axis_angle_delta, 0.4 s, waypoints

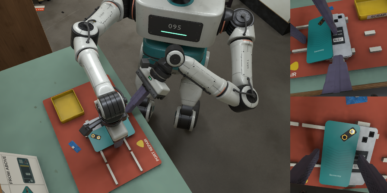R 554 -138 41, -16 -14 -98, -72 -66 21, 88. L 452 -102 52, 46 -50 -74, -74 -67 0, 0. Camera 931 60 870, -55 -12 -83, -23 97 1

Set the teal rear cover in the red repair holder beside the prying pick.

right position: 0.0 0.0 -0.1; rotation: -0.10 -0.99 -0.02 0.5; gripper: 4.8
left position: 0.0 0.0 0.0; gripper: 0.0
